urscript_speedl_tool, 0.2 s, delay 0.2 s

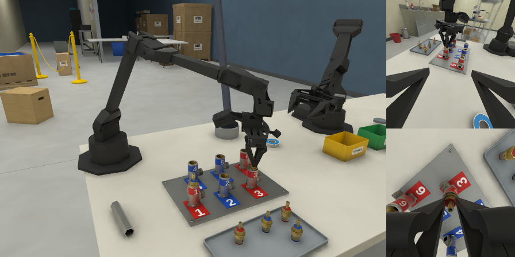R 164 351 634, 0 100 0, -14 0 -99, 16. L 349 281 826, -70 37 -60, -67 -6 74, 66. Camera 440, 0 37 93, 100 0 0

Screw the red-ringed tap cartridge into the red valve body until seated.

speedl(in_tool([0.000, 0.000, 0.000, 0.00, 0.00, 0.00]), a=5) # right
rq_move(136) # right
speedl(in_tool([0.000, 0.000, 0.000, 0.00, 0.00, 0.00]), a=5) # left
rq_move(0) # left
